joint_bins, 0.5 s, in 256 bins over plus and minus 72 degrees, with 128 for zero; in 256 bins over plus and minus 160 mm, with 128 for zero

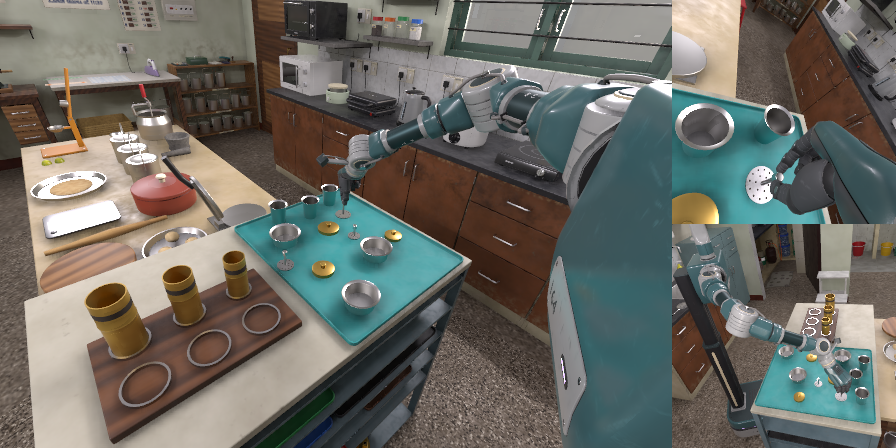R joints 83 69 -118 70 -125 42 -96, 539 -584 64, 0 1 -100, 57 -82 -1, 2, tips 15 34 124, 16 58 125, 6 44 74, -10 40 65, -21 39 59. Torso joints 839. Base. Camera 207 234 559, 33 -76 -56, -90 -43 5

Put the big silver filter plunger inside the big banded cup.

136 131 131 143 124 142 128 0 128 130 128 128 126 128 128 128 125 128 128 126 129 129 125 128 128 128 128
